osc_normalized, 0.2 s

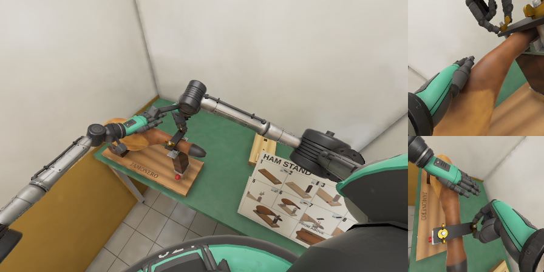R 503 -51 303, 0 1 -100, 98 20 0, 6, tips 5 30 123, 17 59 125, 6 44 72, -10 40 64, -21 40 58. L 592 66 217, 25 -39 -89, -49 74 -46, 28, tips 50 -106 74, 27 -144 97, 4 -153 102, -18 -145 98, -40 -123 86. Base. Head -16 48. Camera 72 -22 724, 64 -18 -74, -27 -96 0

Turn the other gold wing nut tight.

[0.000, 0.000, 0.000, 0.001, -0.005, -0.128, 0.93, -0.004, 0.007, -0.003, 0.000, 0.000, 0.000, 0.000, 0.000, 0.000, 0.000, 0.000, 0.000, 0.000, 0.000, 0.000, 0.000, 0.000, 0.000, 0.000, 0.000, 0.000, 0.41, 0.000, 0.000, 0.000, 0.000, 0.000, 0.000, 0.000, 0.000, 0.000, 0.000, 0.000, 0.000, 0.000, 0.000, 0.000, 0.000, 0.000, 0.000, 0.000, 0.000]
